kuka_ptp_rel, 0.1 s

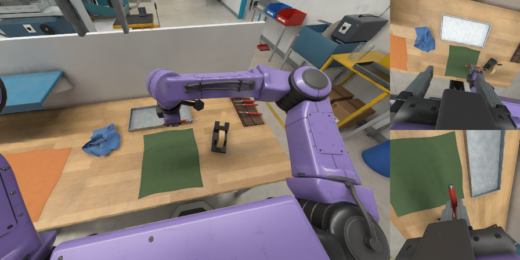R joints 106 20 90 106 -54 -109 31, 450 11 174, 26 0 -97, 97 0 26, 12. L joints 144 -1 31 32 45 -152 81, 545 144 457, 0 0 -100, 0 -100 0, 94. Torso joints 710. Base. Head -10 55. Camera 121 -12 575, 56 -10 -82, -17 -98 0

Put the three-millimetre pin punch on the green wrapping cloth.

R: PTP_REL {A1 -1.44, A2 -2.68, A3 -0.79, A4 -1.48, A5 -2.08, A6 1.09, A7 0.73}
R: GRIP(0.0)
L: PTP_REL {A1 -0.06, A2 -0.05, A3 0.00, A4 -0.07, A5 0.03, A6 -0.02, A7 0.03}
